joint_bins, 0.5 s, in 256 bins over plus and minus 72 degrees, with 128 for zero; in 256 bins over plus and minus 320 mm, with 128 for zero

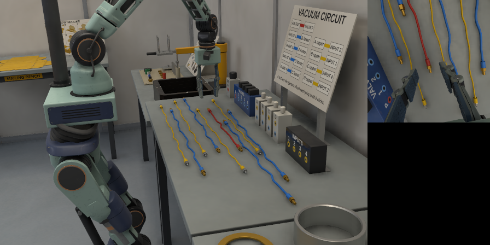R joints -7 41 26 100 -24 44 -44, 483 231 89, 0 1 -100, -100 0 0, 50. Torso joints 391. Base. Camera 92 -1393 564, 16 93 -34, 98 -19 -5

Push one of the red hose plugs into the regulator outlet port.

126 136 124 128 124 121 129 41 128 128 128 128
